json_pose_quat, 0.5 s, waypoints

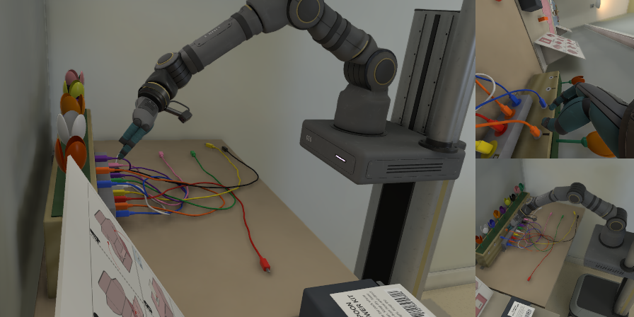R 674 122 139, 56 7 -83, 19 96 21, 9, tips 14 24 104, 15 55 105, 5 37 57. Base. Camera 740 908 413, -34 -88 -33, -94 33 10
{"arm": {"position": [0.674, 0.122, 0.139], "rotation": [0.285, 0.122, 0.948, 0.073], "gripper": 0.009, "thumb": [0.014, 0.024, 0.104], "index": [0.015, 0.055, 0.105], "middle": [0.005, 0.037, 0.057]}, "base": [0.000, 0.000, 0.000]}

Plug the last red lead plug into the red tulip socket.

{"arm": {"position": [0.589, 0.189, 0.127], "rotation": [0.118, 0.337, 0.893, 0.274], "gripper": 0.010, "thumb": [0.012, 0.024, 0.104], "index": [0.013, 0.055, 0.105], "middle": [0.005, 0.037, 0.061]}}
